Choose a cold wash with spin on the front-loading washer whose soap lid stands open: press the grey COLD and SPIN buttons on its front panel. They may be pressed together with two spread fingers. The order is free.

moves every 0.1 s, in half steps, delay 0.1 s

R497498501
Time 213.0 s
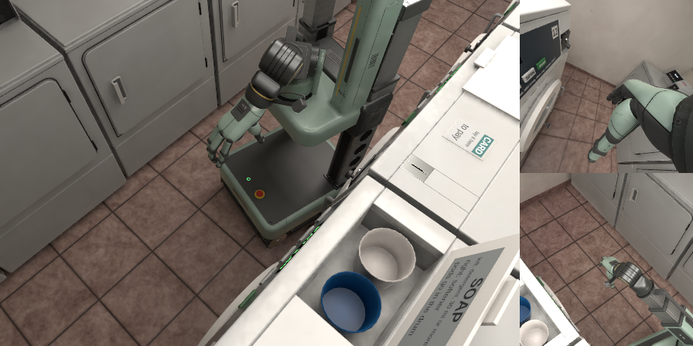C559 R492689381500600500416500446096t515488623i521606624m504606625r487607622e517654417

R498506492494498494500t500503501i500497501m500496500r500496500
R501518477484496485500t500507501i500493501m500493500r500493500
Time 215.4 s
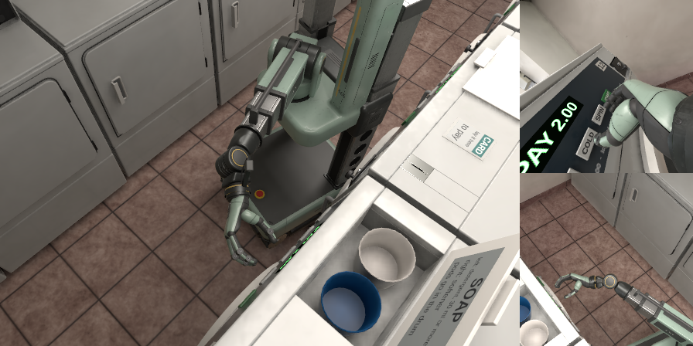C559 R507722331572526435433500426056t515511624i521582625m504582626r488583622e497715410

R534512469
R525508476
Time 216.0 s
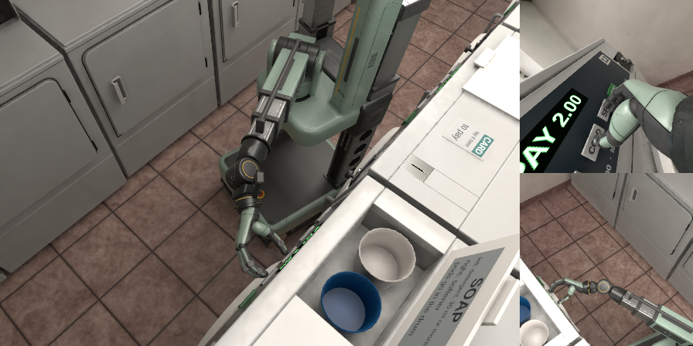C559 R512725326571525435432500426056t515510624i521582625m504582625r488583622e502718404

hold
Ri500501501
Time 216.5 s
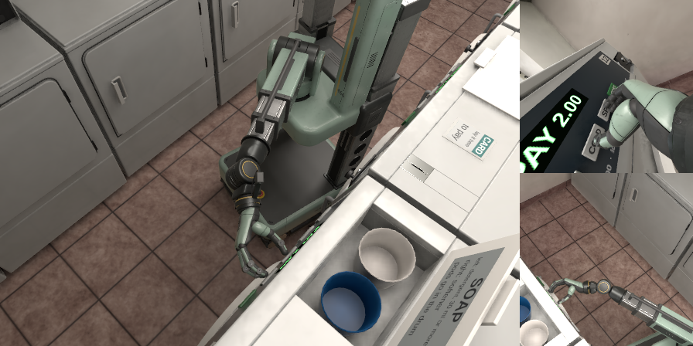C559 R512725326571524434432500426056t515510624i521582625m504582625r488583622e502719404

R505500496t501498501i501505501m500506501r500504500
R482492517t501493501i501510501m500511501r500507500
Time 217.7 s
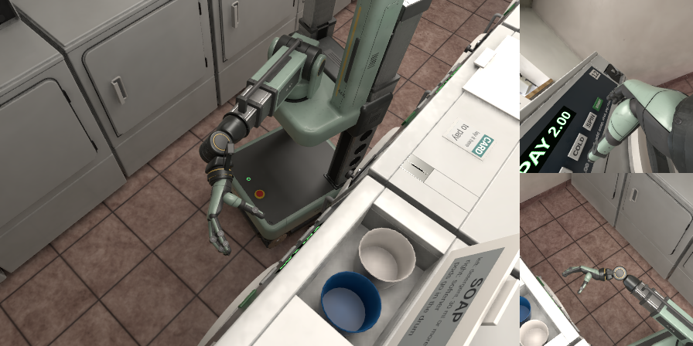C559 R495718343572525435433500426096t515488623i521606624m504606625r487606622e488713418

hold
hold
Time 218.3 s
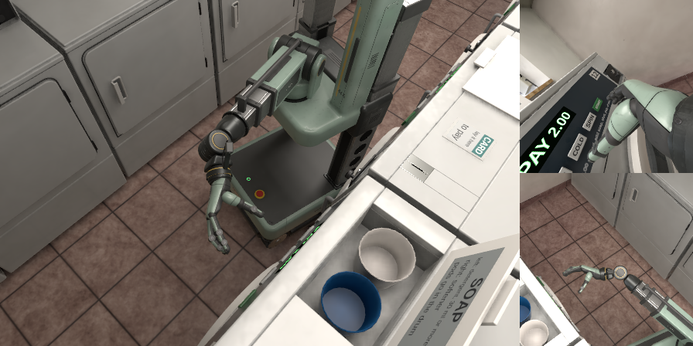C559 R494718343572525435433500426096t515488623i521606624m504606625r487606622e488713418

hold
R497498501
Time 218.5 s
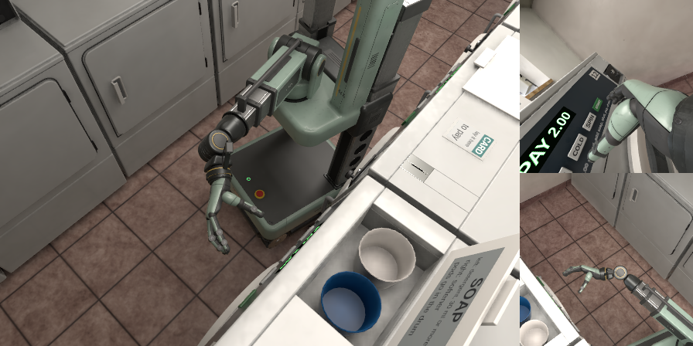C559 R494718343572525435433500426096t515488623i521606624m504606625r487606622e488713418

hold
hold
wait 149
done
